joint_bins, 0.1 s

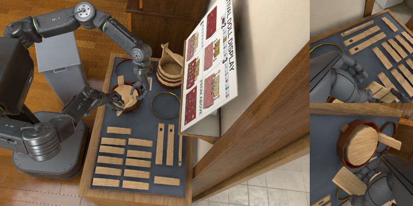R joints 114 18 -125 113 46 -42 -4, 538 8 147, 83 -20 -52, -10 87 -48, 26, tips 12 19 104, 20 58 106, 5 58 105, -8 34 48, -18 34 44. L joints 105 23 -113 63 134 -63 35, 596 47 205, -55 -45 -70, -83 20 52, 20, tips 12 -23 104, 20 -56 105, 5 -56 105, -9 -34 56, -18 -33 50. Torso joints 619. Base. Camera 669 -495 1183, 2 46 -89, 99 8 6

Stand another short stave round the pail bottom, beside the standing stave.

128 128 128 128 128 128 128 37 128 128 128 128 128 128 128 128 128 128 128 128 128 128 128 128 129 127 132 127 131 130 63 128 128 128 128 128 128 128 128 128 128 128 128 128 128 128 128 128 128 128
